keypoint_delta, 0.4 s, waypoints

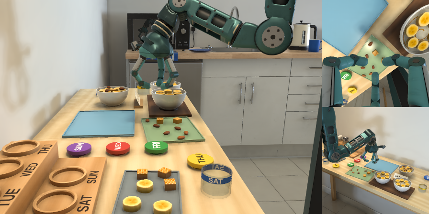R -11 179 867, 1 100 0, 96 -1 29, 36, tips 0 -28 137, 23 13 137, -22 13 136. Base. Camera 1109, 0 26 96, 100 0 0

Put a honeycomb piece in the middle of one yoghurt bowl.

R500500500504500502496500499t500503498i498499499m501499500 B489500513
